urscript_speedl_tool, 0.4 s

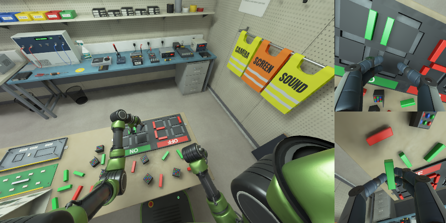R 164 738 260, -10 94 33, -99 -11 3, 13, tips 0 -15 145, 12 15 147, -12 16 147. L -231 758 449, 0 100 1, 88 -1 48, 30, tips 0 24 145, 12 -23 146, -12 -23 146. Base. Camera 1626, 0 76 65, 100 0 0

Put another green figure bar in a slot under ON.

speedl(in_tool([-0.034, 0.178, 0.032, -0.61, -0.35, 1.16]), a=5) # right
rq_move(254) # right
set_thumb([0.000, 0.000, 0.000]) # right
set_index([0.000, 0.000, 0.000]) # right
set_middle([0.000, 0.000, 0.000]) # right
speedl(in_tool([-0.027, -0.184, 0.000, 0.00, -0.02, -0.35]), a=5) # left
rq_move(195) # left
set_thumb([0.000, 0.000, 0.000]) # left
set_index([0.000, 0.000, 0.000]) # left
set_middle([0.000, 0.000, 0.000]) # left
set_base([0.000, 0.000, 0.000])
